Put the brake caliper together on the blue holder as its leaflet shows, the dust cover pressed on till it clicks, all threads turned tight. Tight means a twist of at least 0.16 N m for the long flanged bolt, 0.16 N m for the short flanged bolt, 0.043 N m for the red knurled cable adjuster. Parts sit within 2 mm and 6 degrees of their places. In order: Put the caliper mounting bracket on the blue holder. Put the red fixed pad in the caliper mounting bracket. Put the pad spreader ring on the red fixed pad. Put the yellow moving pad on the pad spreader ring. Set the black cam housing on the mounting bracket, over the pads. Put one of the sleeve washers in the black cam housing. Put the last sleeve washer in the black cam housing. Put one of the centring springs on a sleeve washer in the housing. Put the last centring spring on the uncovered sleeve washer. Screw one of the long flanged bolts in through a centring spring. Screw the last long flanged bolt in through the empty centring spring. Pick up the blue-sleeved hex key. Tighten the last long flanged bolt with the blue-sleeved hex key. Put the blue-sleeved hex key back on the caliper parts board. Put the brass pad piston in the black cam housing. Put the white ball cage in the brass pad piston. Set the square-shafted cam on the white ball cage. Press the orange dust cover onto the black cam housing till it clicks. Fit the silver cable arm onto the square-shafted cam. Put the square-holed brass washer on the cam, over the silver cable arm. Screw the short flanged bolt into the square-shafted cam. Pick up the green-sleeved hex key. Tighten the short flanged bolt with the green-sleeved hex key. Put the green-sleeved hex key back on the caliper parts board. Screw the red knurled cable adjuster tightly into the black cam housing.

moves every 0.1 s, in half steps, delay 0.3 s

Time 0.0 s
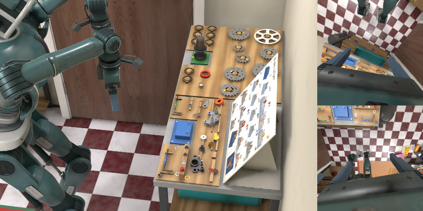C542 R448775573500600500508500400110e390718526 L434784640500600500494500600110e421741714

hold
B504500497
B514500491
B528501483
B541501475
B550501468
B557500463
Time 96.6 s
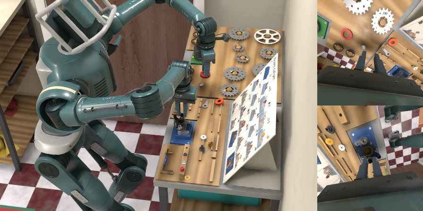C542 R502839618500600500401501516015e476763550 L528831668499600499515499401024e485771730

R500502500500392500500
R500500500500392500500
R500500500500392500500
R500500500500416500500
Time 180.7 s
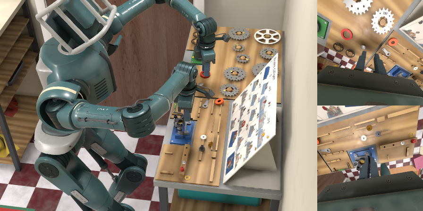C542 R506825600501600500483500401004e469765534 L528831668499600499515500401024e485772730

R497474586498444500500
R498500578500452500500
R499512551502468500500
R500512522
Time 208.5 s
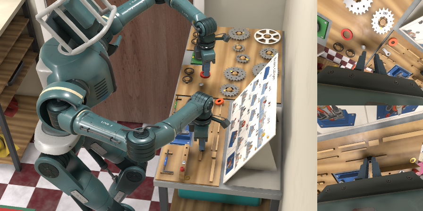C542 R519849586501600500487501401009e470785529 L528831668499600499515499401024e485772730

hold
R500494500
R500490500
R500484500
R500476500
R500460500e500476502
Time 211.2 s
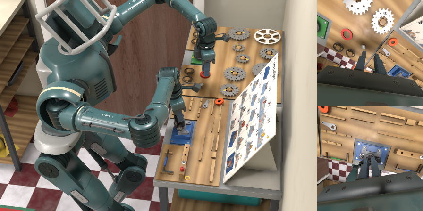C542 R500838611517598505525500403008e473777535 L528831668499600499515500401024e485772730

R498500498
R498502498
R498502500497500507500
R500502500496500513500
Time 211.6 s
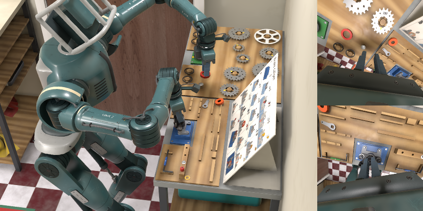C542 R500838611517598505525500403008e473777535 L528831668499600499515499401024e485772730

R500504500497500517500
R502504500497500517500
R502504502497500515500
R500502502496500513500
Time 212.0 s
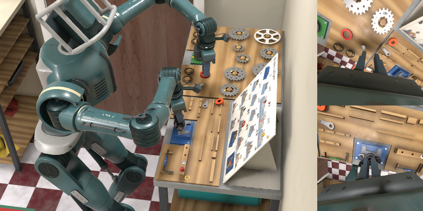C542 R500838611513599503525500403008e474778536 L528831668499600499515499401024e485772730

hold
R500500500
hold
hold
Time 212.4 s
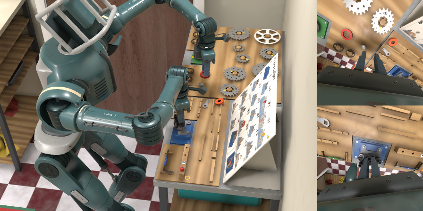C542 R500839611501600501524501403008e475779539 L528831668499600499515500401024e485772730

R500502500 L514516475498500488521
R500502500500500500510 L527536448495500474500
R500502500500500500509 L538550428494500465500
L543556419491500459500
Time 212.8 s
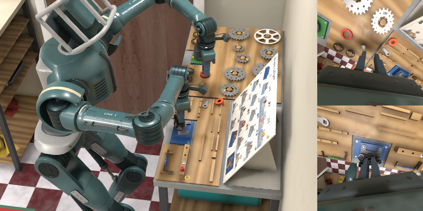C542 R500839611501600501525500403008e476779540 L528831667501600499515499401024e485772730

R500494500 L533554433492500467500
R500486498 L521544458494500479500
R501470486500504500500 L511524480
R502458467500508500500 L503508493497500496500
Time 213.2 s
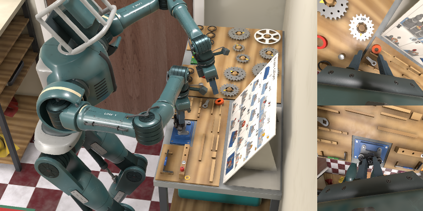C542 R500839611501600500525500403017e476779540 L536843652526596494514490401045e490775724

R502470433500514500500e468480445
R505488400500522500500e455490427
R506498383500526502500e443498417
R506498383500526502500e440504423
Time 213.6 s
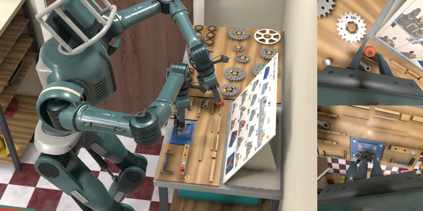C542 R501832606501600500520500402017e474776537 L538847648533594492514487402045e493778720

R504498384498526500500
R504498384498528500500
R506498383498528500500
R505498389500524500500
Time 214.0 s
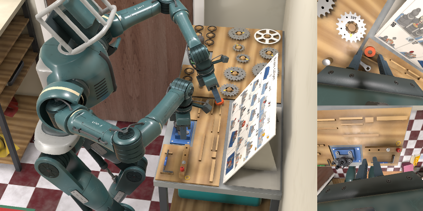C542 R502832581501600501501501400017e462775519 L538847648533594492514487402045e493778720

R504498410500520500500
R503498435498516500500
R502500467
R501500492
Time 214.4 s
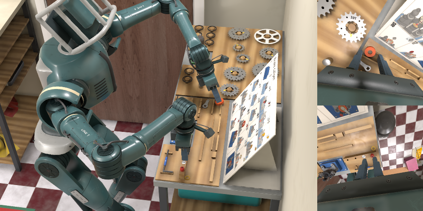C542 R503831556501600501481501402017e448778507 L538847648533594492514487402045e493778720

R500500500
hold
L500502500
L504512499
L510522498500500502500
L510522498
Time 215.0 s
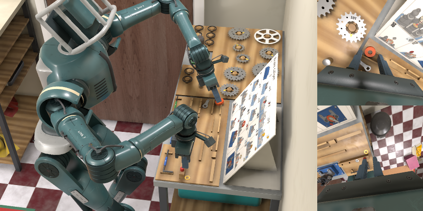C542 R504831550501600500476500403017e443779504 L538847648533594492514487402045e493778720

L506518499
L504512499
hold
hold
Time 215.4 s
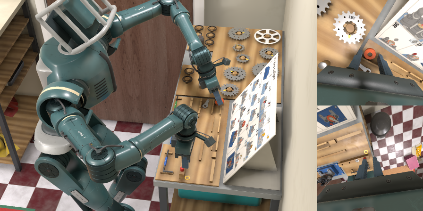C542 R504831550501600500476500403017e443779504 L540851647532594492514487402045e494780719

L500500500500500500480
hold
hold
hold
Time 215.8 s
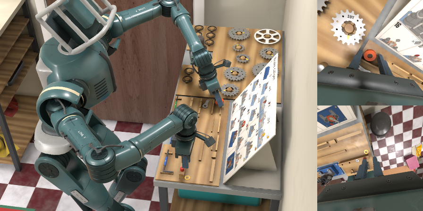C542 R504831550501600500476500403017e443779504 L540852647532594492514487402045e494780719

hold
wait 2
L498496500
L496488501e498486500
L498468500
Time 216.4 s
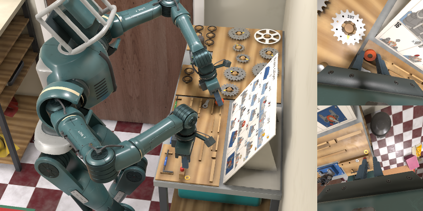C542 R504831550501600500476500403017e443779504 L540852647532594492514487402034e494780719

L498446498
L490428490500496502500
L477422476501490506500
L453444453500482510500
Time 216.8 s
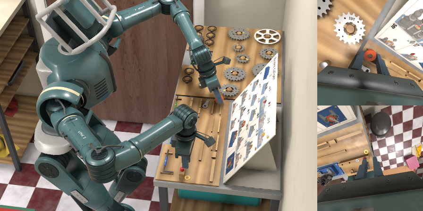C542 R504831550501600500476500403017e443779504 L540847647532594492514487402034e494778719

L434474435500476514500
L424492426500472514500e522478431
L422496425501470516500e521482423
L422498425503470516500e518486420
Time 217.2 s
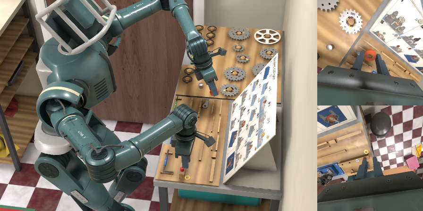C542 R504831550501600500476500403017e443779504 L532834640527596495524488404034e494771716

L422498425502470514500e514488416
L422498425502470514500
L427502430502472514500
L449516450502480510500
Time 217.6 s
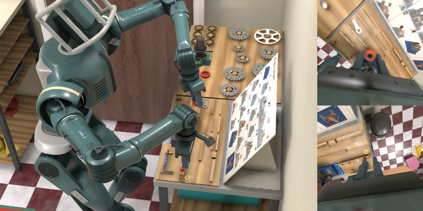C542 R504831550501600500476500403017e443778504 L515833624517599502546494412034e498767699

L473528474501488504500
L488522490500496502500
hold
hold
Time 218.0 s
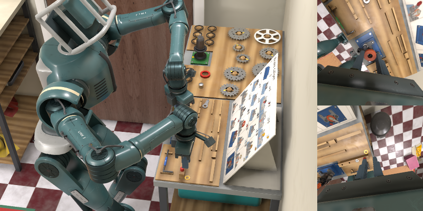C542 R504831550501600500476500403017e443778504 L501835611508599506562500421034e500767683

hold
hold
hold
L502502502
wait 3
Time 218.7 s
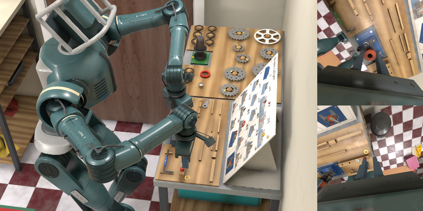C542 R504831550501600500476500403017e443778504 L500837610508599506563500422034e500768681

L498504500501500504500
L498508498501498508500
L500510498
L500510500
L498506500
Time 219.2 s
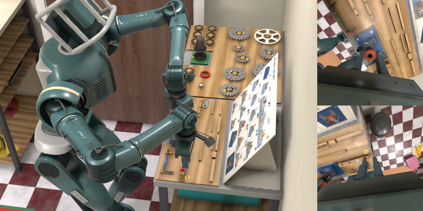C542 R504831550501600500476500403017e443778504 L500838610506600507563502422034e500769681

L498504498
L500504498
L500504500
hold
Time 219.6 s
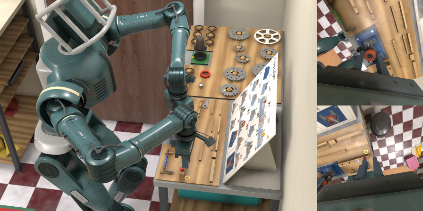C542 R504831550501600500476500403017e443778504 L500839610504600507563503423034e501770680

L502502502
hold
L502502502500500502500
L500502502497500505500
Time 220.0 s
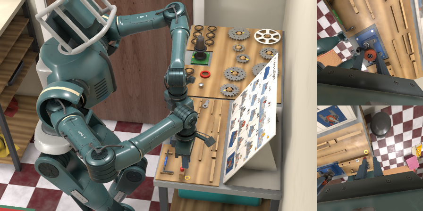C542 R504831550501600500476500403017e443778504 L500840610504600507563503423034e501770680

L500502500493500507500
L500502500492500510500
L500502500492500510500
L500502500495500507500
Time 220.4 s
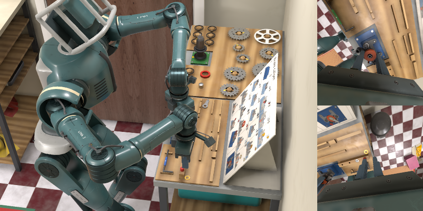C542 R504831550501600500476500403017e443778504 L500840610502600505563503422034e501771681

hold
hold
L500504500
L500508500
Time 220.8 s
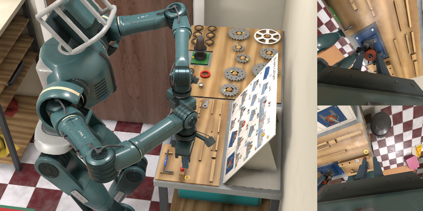C542 R504831550501600500476500403017e443778504 L500841610496600501563503422034e501774684

L500514500
L500518500
L500520500
L500522502
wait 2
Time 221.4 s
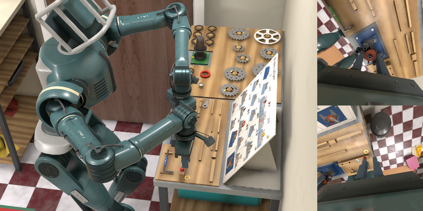C542 R503831550501600500476500403017e443778504 L500841610496600501563503422034e502774684

L500516500
L500508500
L500502500
L500498500
L500494500
L500490500
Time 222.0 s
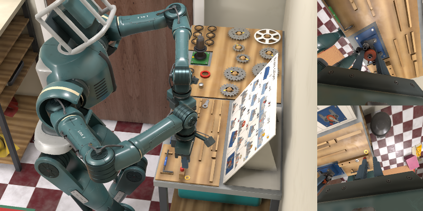C542 R503831550501600500476500403017e443779504 L500841610496600501563503422034e501774684

hold
hold
hold
L500504500
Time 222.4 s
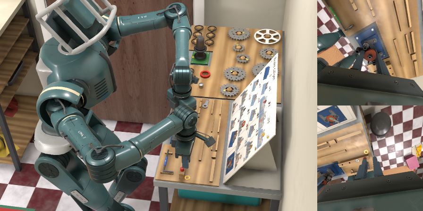C542 R504831550501600500476500403017e443779504 L500840610496600501563503422034e501774684

L500508500500500500510
L500506500500500500505
L500502500
hold
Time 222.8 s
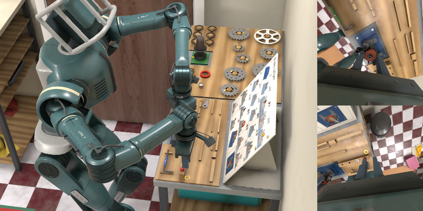C542 R504831550501600500476500403017e443778504 L500841610496600501563503422034e501774684

hold
L500494500
L500486500500502500500
L503466504500512500500
L506452509498528500523
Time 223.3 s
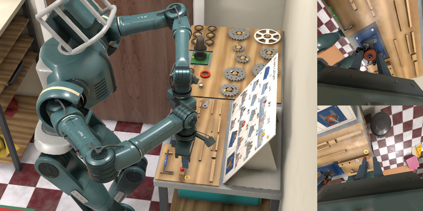C542 R504831550501600500476500403017e443778504 L500841610496600501563503422039e502774684

L511464516498554500500
L516488524498578500500
L521500527496588501500
L521502529496590499500
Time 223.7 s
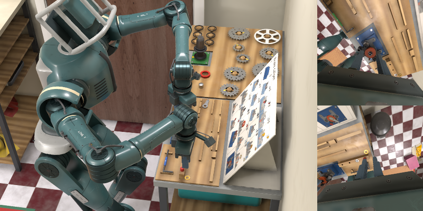C542 R504831550501600500476500403017e443778504 L501834611496600500554503416042e501771686

L519502527496588499500
L519502527498588498500
L519502527498590498500
L521502527498590500500e497506527
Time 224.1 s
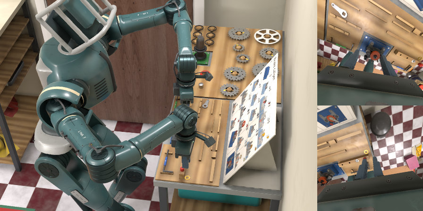C542 R504831550501600500476500403017e443778504 L505833617497600500494500400062e501774692

L521502527498590500500e496506525
L519502527498590498500e496508525
L519504527498590498500e496512525
L519502527498590500500e496510523
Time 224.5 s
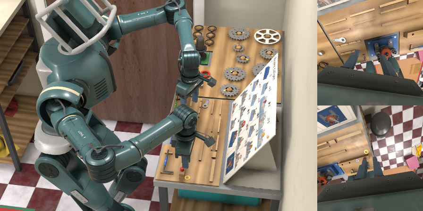C542 R504831550501600500476500403017e443778504 L510833623497600500432498426062e501776697

L521502527498590500500e496508521
L519502527498590500500e495504519
L519502527498590498500e494508523
L519502527498590498500e494510523
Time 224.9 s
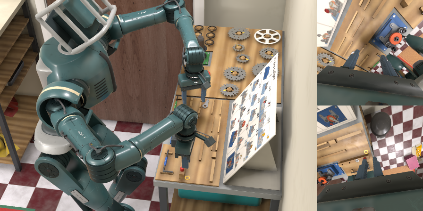C542 R504831550501600500476500403017e443778504 L514834629498600500401498486062e500778703

L519502527500590500500e495506517
L521502527500590500500
L521502527498588498500
L519502527498590498500
